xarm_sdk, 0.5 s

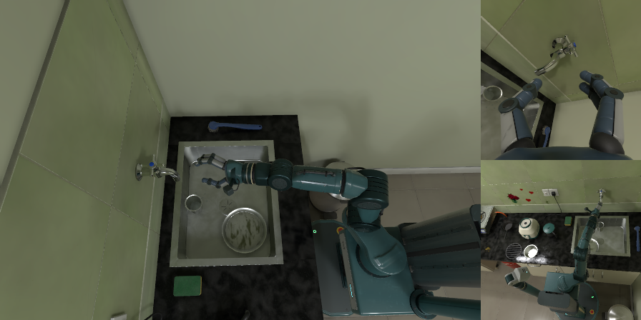R 644 -228 516, 95 -17 -26, 14 -51 85, 53, tips 0 -34 122, 10 33 124, -10 33 123. Camera 549 63 1256, -2 -40 -92, -100 2 1
arm.set_servo_cartesian([644.3, -227.5, 516.1, 107.1, -27.3, 72.1])
arm.set_gripper_position(426)
arm.move_thumb(0.0, -34.3, 122.0)
arm.move_index(9.7, 33.1, 123.5)
arm.move_middle(-9.7, 33.4, 122.9)

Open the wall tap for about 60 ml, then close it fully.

finish()
